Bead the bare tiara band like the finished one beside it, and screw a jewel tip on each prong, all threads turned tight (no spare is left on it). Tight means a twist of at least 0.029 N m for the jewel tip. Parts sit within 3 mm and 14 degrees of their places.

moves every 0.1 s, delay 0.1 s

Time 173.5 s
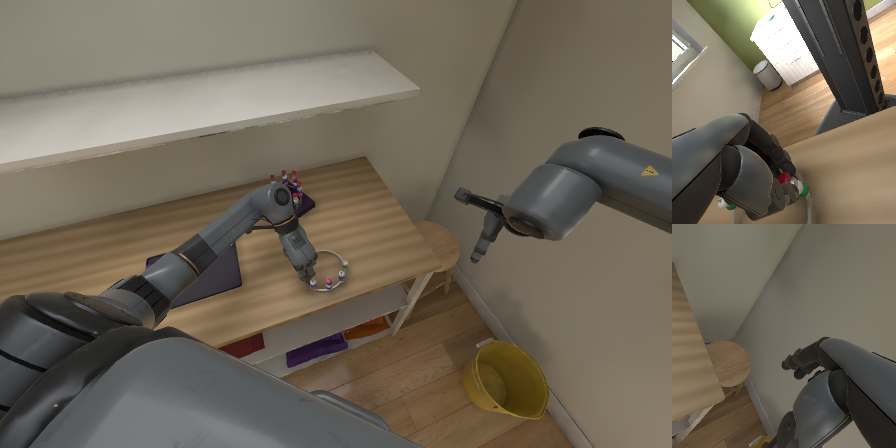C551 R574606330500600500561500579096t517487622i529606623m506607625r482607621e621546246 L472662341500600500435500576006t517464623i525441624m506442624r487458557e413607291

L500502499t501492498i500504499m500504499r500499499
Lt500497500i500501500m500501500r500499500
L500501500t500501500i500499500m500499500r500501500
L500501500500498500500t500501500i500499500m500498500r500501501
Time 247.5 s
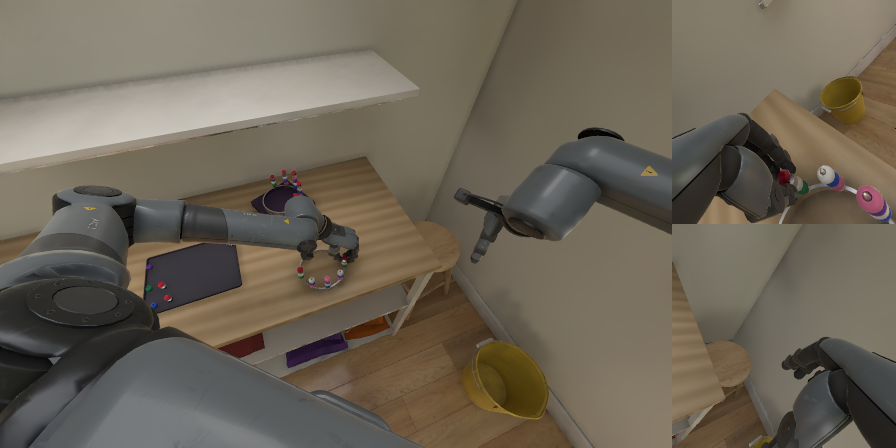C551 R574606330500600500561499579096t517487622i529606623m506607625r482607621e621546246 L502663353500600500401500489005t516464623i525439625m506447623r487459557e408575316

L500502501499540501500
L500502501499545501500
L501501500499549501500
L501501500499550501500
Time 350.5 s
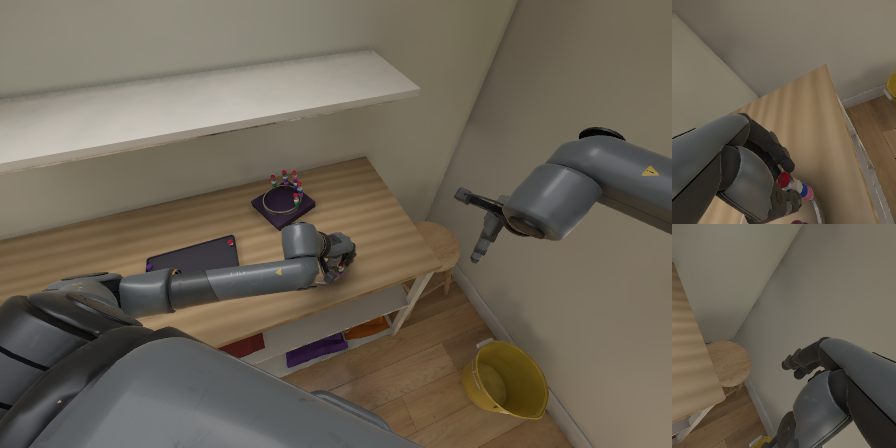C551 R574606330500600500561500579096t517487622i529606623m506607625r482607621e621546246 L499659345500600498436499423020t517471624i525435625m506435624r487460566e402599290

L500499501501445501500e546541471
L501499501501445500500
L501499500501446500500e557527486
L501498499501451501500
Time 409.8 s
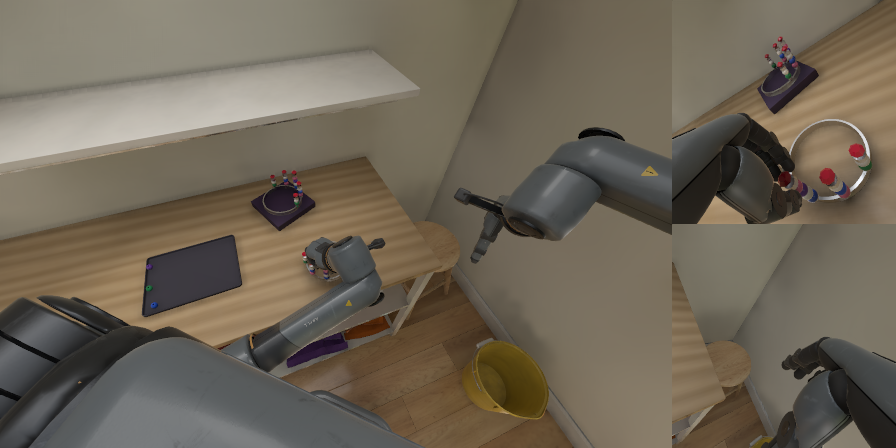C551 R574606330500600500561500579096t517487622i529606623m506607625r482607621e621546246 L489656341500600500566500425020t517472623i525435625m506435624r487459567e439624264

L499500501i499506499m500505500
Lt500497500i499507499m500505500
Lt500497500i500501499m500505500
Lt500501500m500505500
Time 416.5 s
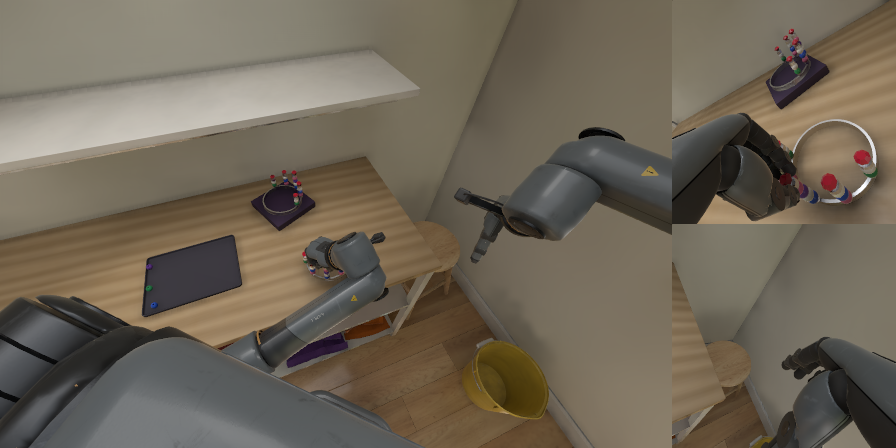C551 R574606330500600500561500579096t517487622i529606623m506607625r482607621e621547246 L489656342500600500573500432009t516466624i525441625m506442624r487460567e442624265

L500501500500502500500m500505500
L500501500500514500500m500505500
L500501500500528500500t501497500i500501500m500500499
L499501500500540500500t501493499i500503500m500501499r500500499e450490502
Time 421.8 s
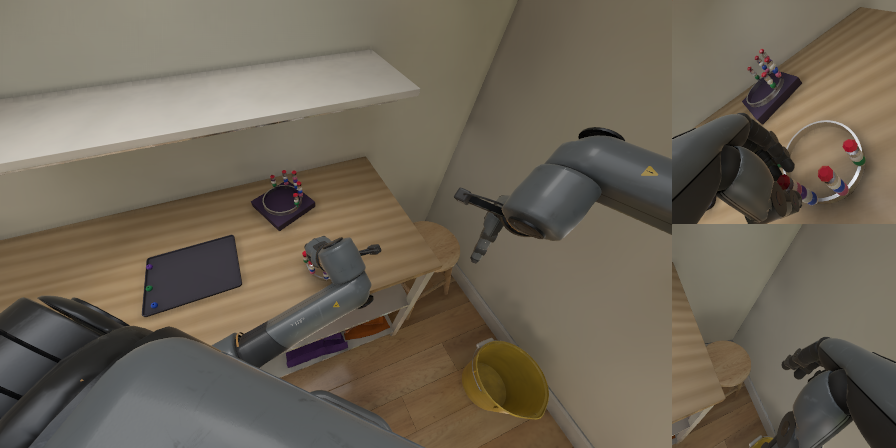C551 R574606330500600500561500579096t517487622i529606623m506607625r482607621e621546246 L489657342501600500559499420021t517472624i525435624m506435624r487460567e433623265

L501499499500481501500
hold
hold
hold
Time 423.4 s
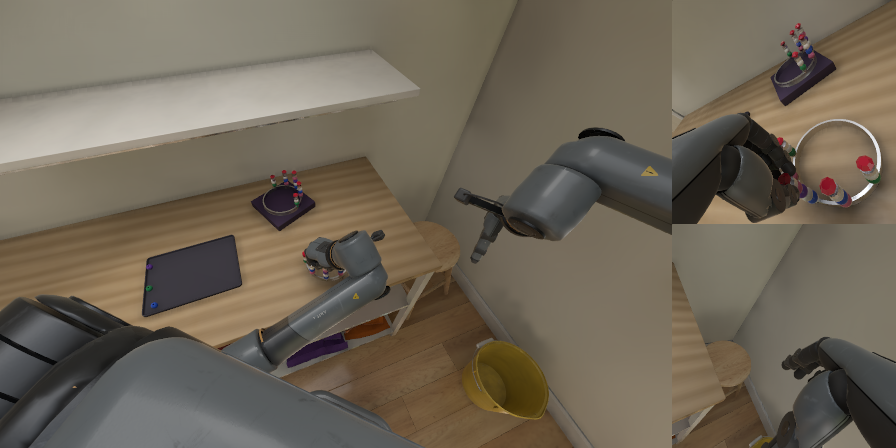C551 R574606330500600500561500579096t517487622i529606623m506607625r482607621e621547246 L489657342500600500577500436008t517465623i525440624m506442624r487460565e443624266

L499501501500528500500t500497500i500502500m500501500r500500497e465496501
L498501501500540500500r500499498
L498501500500547500500t501496499m500502499r500499498
L499501500500550500500e440476506
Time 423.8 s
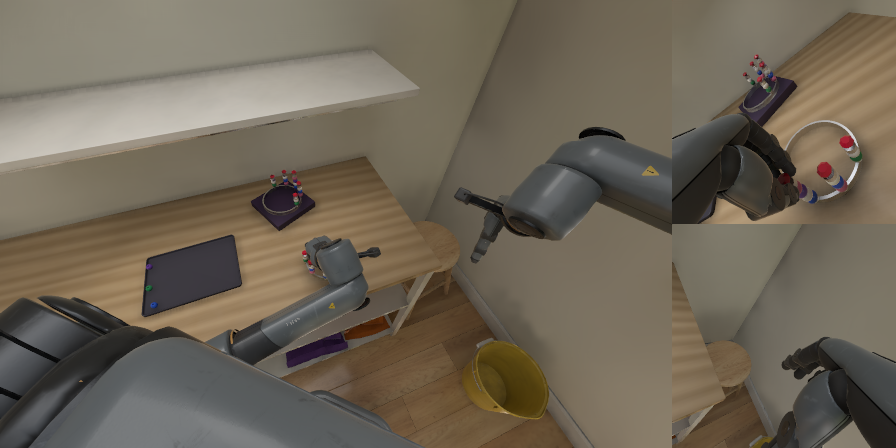C551 R574606330500600500561500579096t517487622i529606623m506607625r482607621e621546246 L489656342499600500539500408008t517466624i525441624m506442624r487459562e430622267

L499502500500551500500t500494498r500500499
L500502500499552500500t500495499r500500499
L500501501499552499500i500502499m500501500
L500501501499552499500
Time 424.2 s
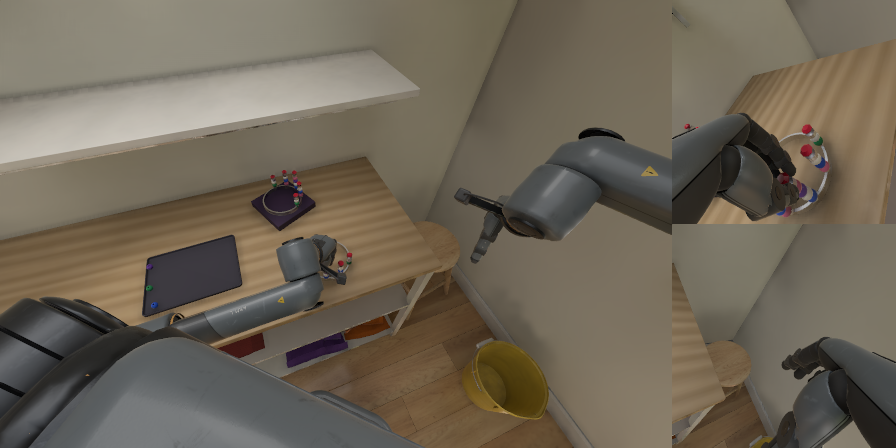C551 R574606330500600500561499579096t517487622i529606623m506607625r482607621e621547246 L489656342499600500462499407007t517465623i525441625m506442624r487459560e406610272

L500502501500550499500
L500502501500543499500
L499502501499534500500
L499501501499519500500
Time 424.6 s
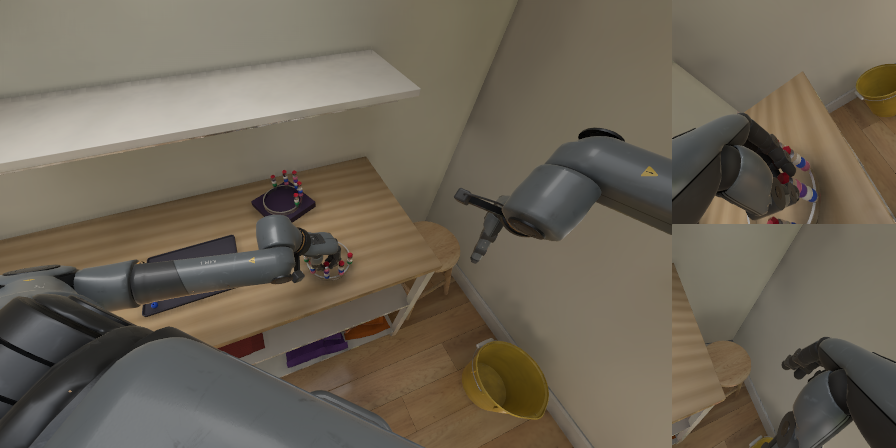C551 R575606330500600500561499579096t517487622i529606623m506607625r482607621e621547246 L490656342499600501412500453007t517465624i525441624m506442624r487459560e393589288

hold
hold
L500501500500501500500
hold
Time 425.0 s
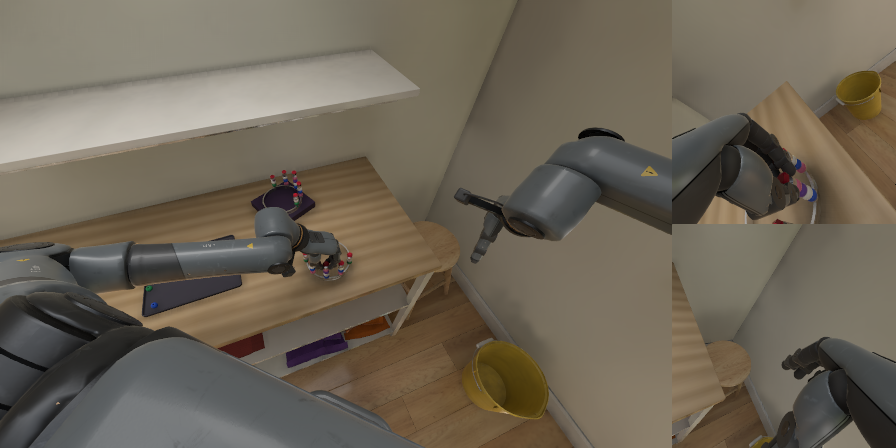C551 R574606330500600500561500579096t517487622i529606623m506607625r482607621e621547246 L489656343500600500407500463007t517465624i525441624m506442624r487459560e392583293

hold
L500502501t500494498i500503499m500502499
L500503500t500489496i500506498m500504498r500500499
L500504501t501485495i499508498m500506498r500499498
L499505501499501500500
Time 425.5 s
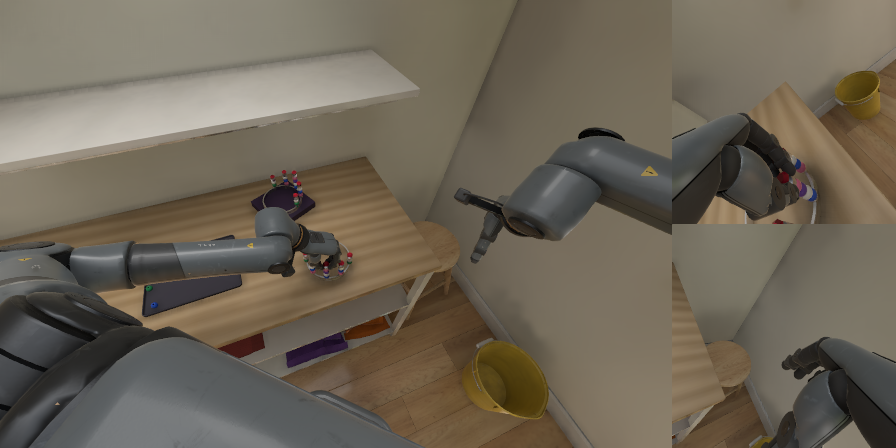C551 R574606330500600500561500579096t517487622i529606623m506607625r482607621e621547246 L489656343500600501407500464006t517464623i525441624m506442623r487459560e392583294

L499505501499507500500r500499498
L499505501500515500500r500499498
L499505501500523501500
L499506501499527501500
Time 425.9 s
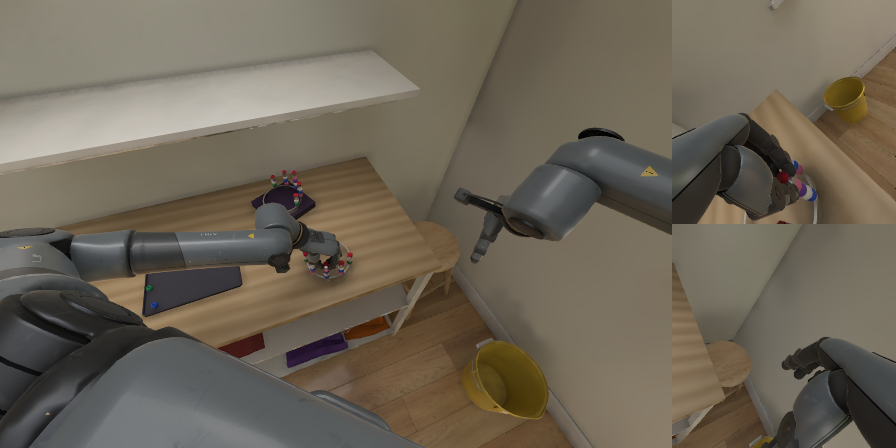C551 R574606330500600500561499579096t517487622i529606623m506607625r482607621e621547246 L489656343500600501402501480006t517464623i525442624m506443624r486457557e392579297

L499506501499529501500
L499505501499530501500
L500504501499530501500
L500504500499529501500
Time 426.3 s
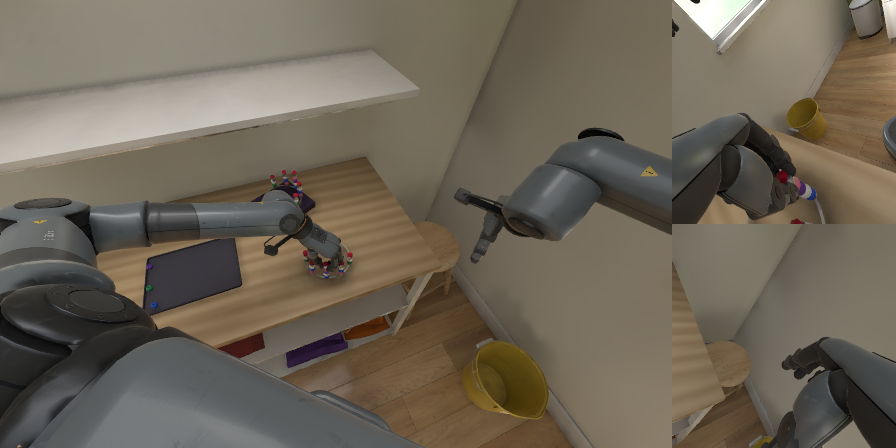C551 R574606330500600500561499579096t517487622i529606623m506607625r482607621e621547246 L489657343500600501403500523005t517464623i525441624m506443623r486457557e397574307

L500504500499529500500
L500504500499529500500
L500504500499526501500
L500504499500520501500
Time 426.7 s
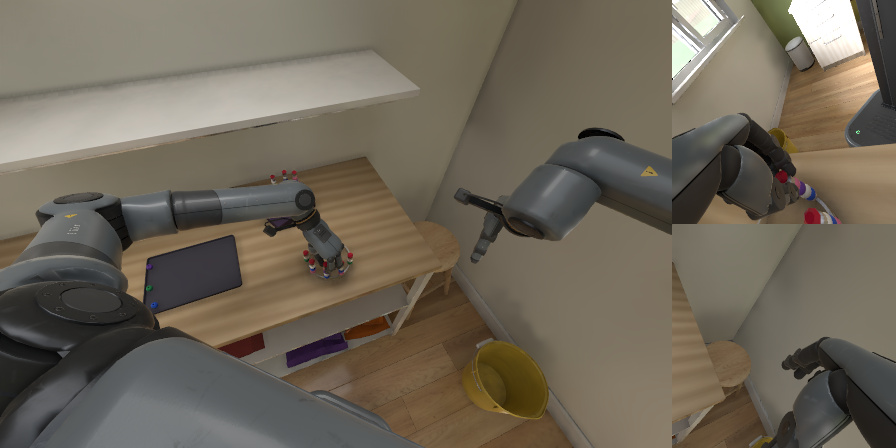C551 R574606330500600500561499579096t517487622i529606623m506607625r482607621e621547246 L490656343501600500421500562005t517464623i525441625m506443623r486457557e405577312

L500504499500512501500
hold
Lt499486495m500503499
hold
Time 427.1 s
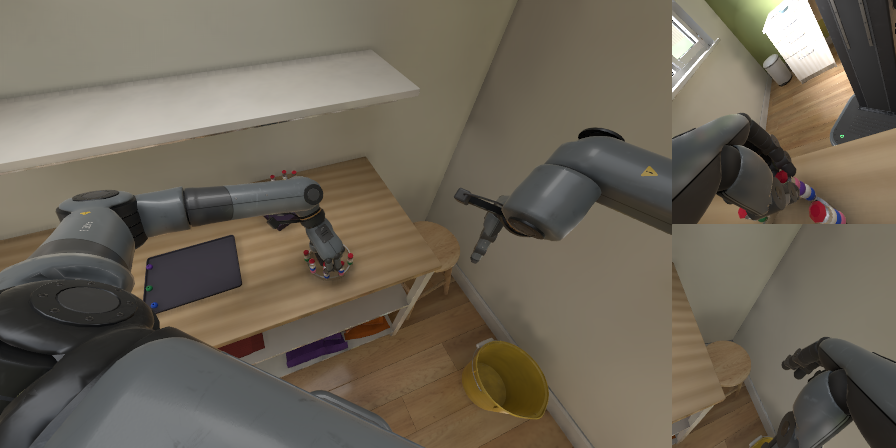C551 R574606330500600500561499579096t517487622i529606623m506607625r482607621e621547246 L490656343500600500431500573005t518464623i525441624m506444623r486457557e409579315

L500504500499501500500
L500504500499507500500
L500504500500514501500
L500504500500520501500
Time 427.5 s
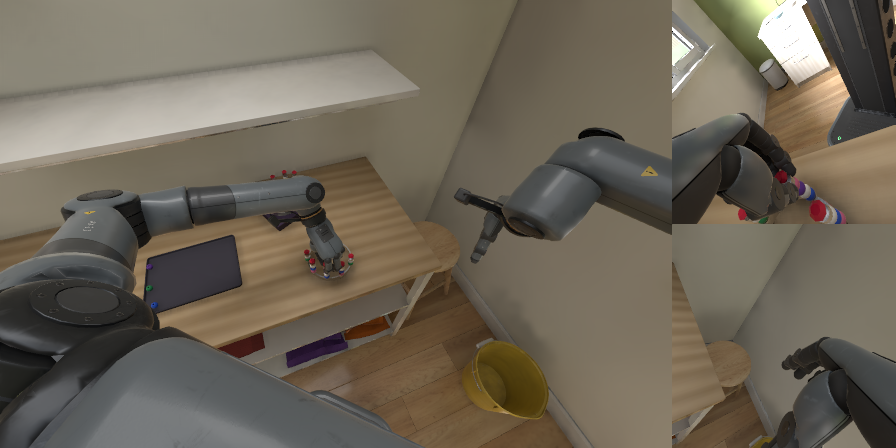C551 R574606330500600500561499579096t517487622i529606623m506607625r482607621e621547246 L490656343501600500437500577005t517464623i525441625m506443624r486457557e410579316

L500504500500523501500
L500504500500525501500
L500504500499525501500
L500504499499522501500
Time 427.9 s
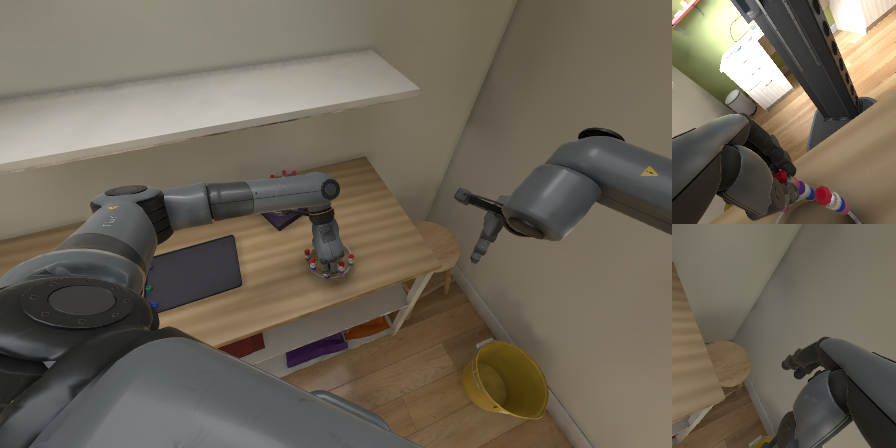C551 R574606330500600500561499579096t517487622i529606623m506607625r482607621e621547246 L490657343500600500467500594005t517464623i525441625m506443624r486457557e417580319

L499504499500517501500
L499503500500510500500
hold
hold
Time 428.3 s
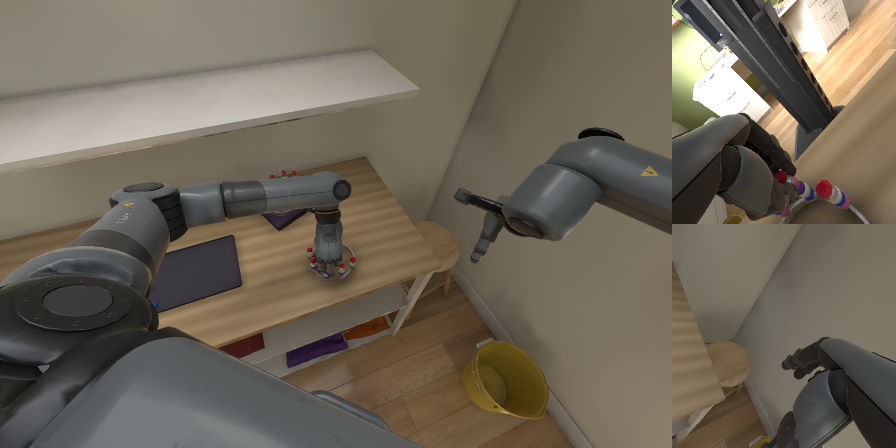C551 R574606330500600500561500579096t517487622i529606623m506607625r482607621e621547246 L490657343501600500487500599006t516464623i525441625m506443624r486457557e422581322

Lt501490497i500506498
Lt500496499i500502499m500501499
L500501500t500501500i500499500m500499500
L500499500t500501500i500499500
L499495500t500502500i500498500m500498500
L498488500500499501500t500502500i500498500m500497500
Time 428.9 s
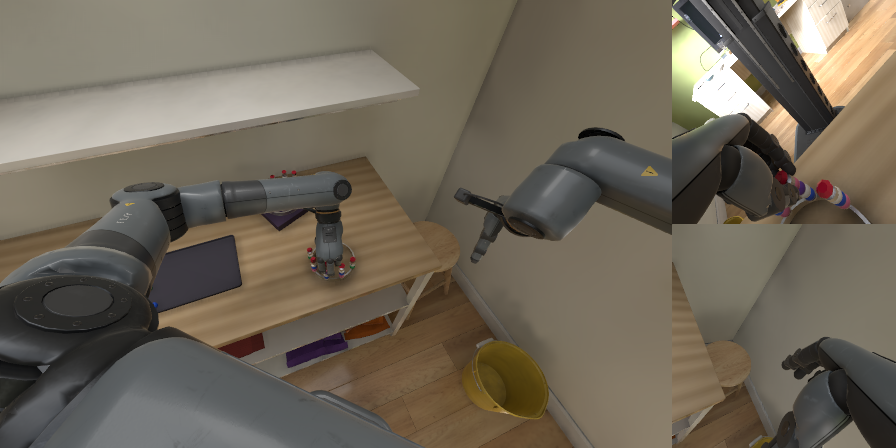C551 R574606330500600500561500579096t517487622i529606623m506607625r482607621e621547246 L490656343500600500487500599009t517466624i525440625m506442624r486457557e422581322

L497479500500495500500t500506500i501494500m500494500r500501501
L493475500500490500500t500509500i501492500m500490500r500501505
L488481500500480500500m500492501e473485492
L484490500500471500500i500497500r500501505e467485486
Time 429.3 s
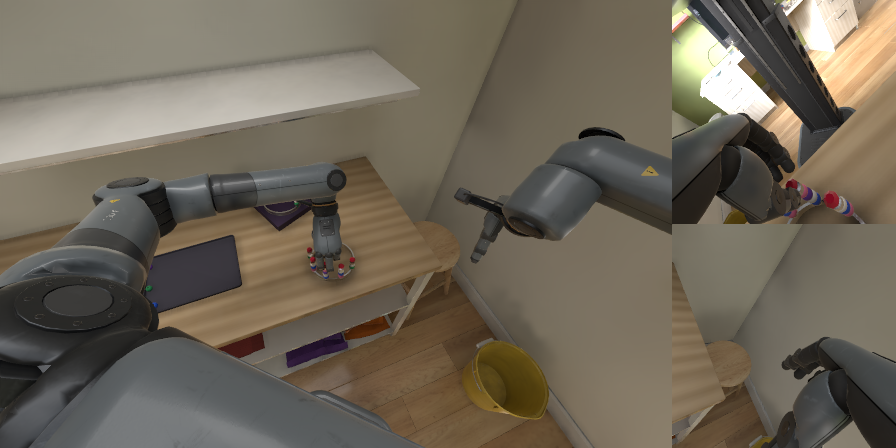C551 R574606330500600500561500579096t517487622i529606623m506607625r482607621e621546246 L488648343500600500479500598020t516471624i525434625m506435624r487458558e417577321

L482494501500467500500r500501505e465485481
L481495500500467499500e466484479
L481495500500467499500r500501504e467482477
L481494500500467500500e470477477
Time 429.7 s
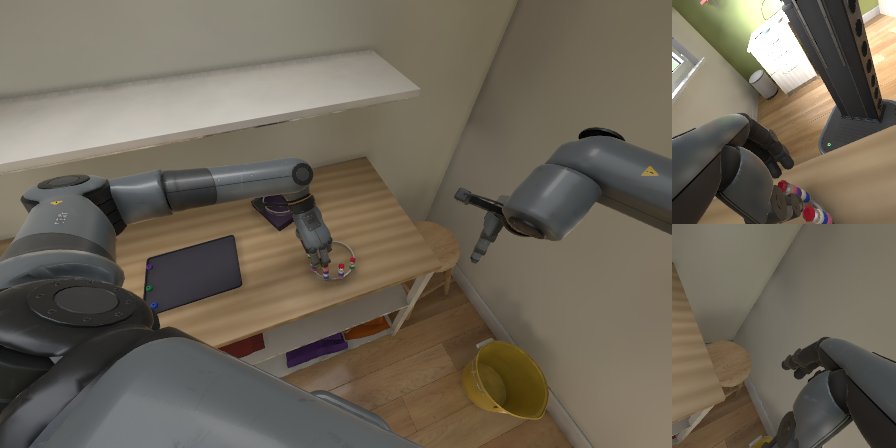C551 R574606330500600500561500579096t517487622i529606623m506607625r482607621e621546245 L481645343500600500437500577029t516476624i526431625m506431625r487459565e402570313

L482494501500467500500e473473477
L482495501500467499500e476470477
L481495500500467499500
L481494500500468500500
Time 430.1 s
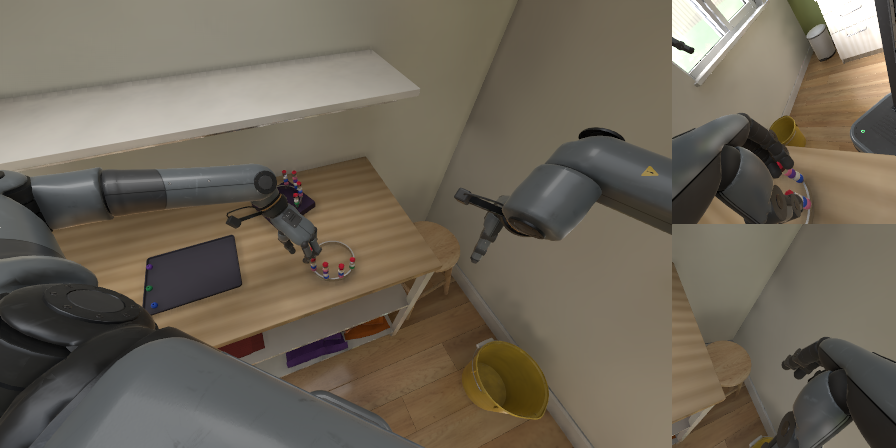C551 R574606330500600500561500579096t517487622i529606623m506607625r482607621e621546246 L473642343500600500407500536029t516476624i526431625m506431625r487460567e390558303

L481494500500468500500
L482495501500468500500
L485496501500471500500
L487496501500476499500
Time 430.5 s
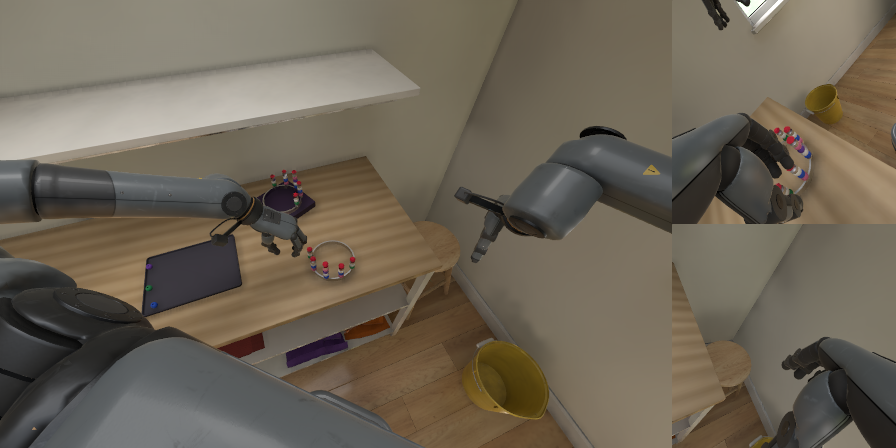C551 R574606330500600500561500579096t517487622i529606623m506607625r482607621e621546246 L464639344499600500401499487029t516476624i526431625m506431625r487460567e385543294

L488496500500478499500
L490497500500481500500
L492497499500485500500
L496498499500490499500
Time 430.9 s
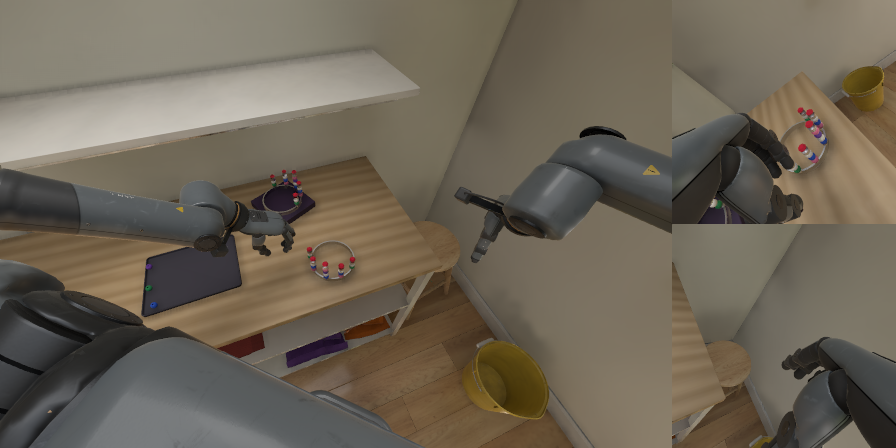C551 R574606330500600500561500579096t517487622i529606623m506607625r482607621e621546246 L458638344499600500411499455029t516476624i526431625m506431625r487460567e384534289

hold
hold
L500500501
hold
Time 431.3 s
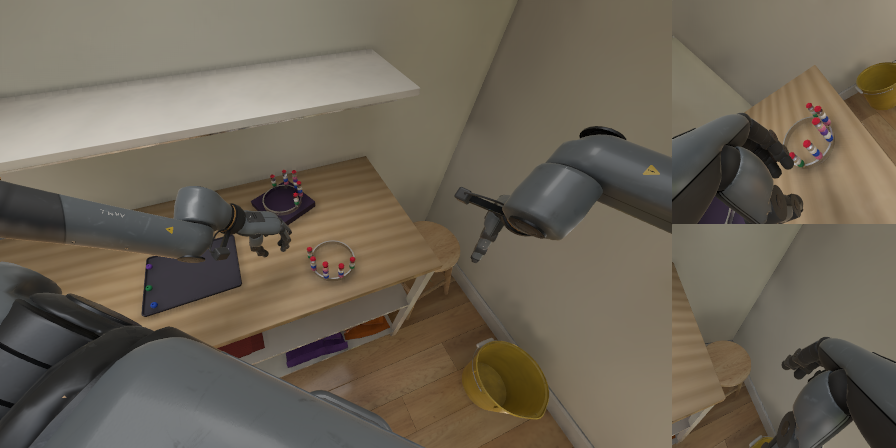C551 R574606330500600500561500579096t517487622i529606623m506607625r482607621e621546246 L457638344500600500415500447029t516476624i526431625m506431625r487460567e384532288

hold
hold
hold
hold
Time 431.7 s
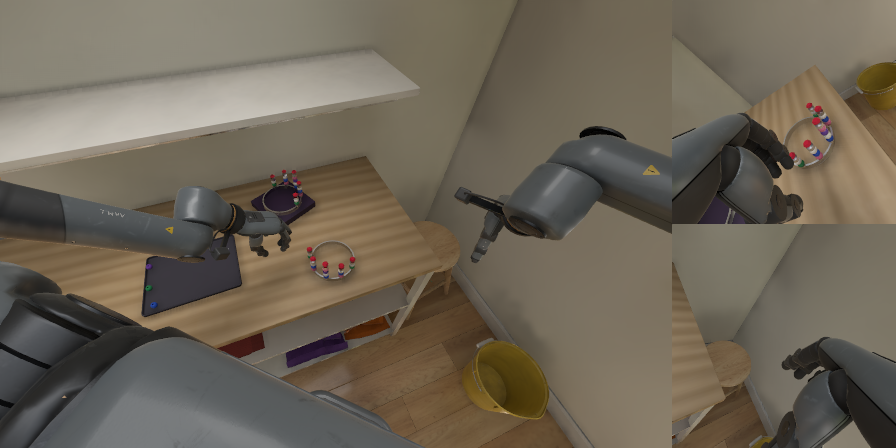C551 R574606330500600500561500579096t517487622i529606623m506607625r482607621e621546246 L457637344500600500415500447029t516476624i526431625m506431625r487460567e384532288

hold
hold
hold
hold
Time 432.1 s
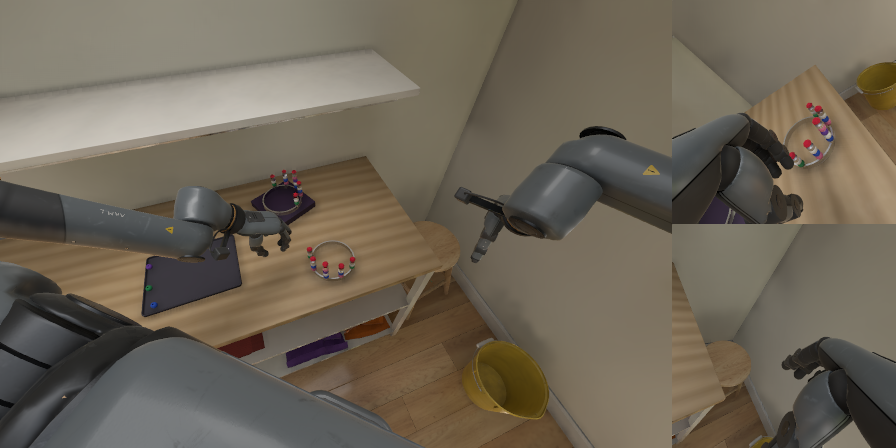C551 R574606330500600500561500579096t517487622i529606623m506607625r482607621e621546246 L457637344500600500415500447029t516476624i526431625m506431625r487460567e384532288

done
